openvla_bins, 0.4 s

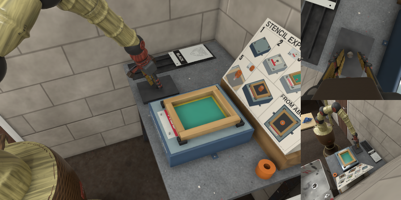R 28 -84 1089, 33 48 81, 61 54 -57, 48. Base. Camera 800, -9 -68 -73

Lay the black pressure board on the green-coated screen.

128 128 128 128 128 128 15 128 128 128
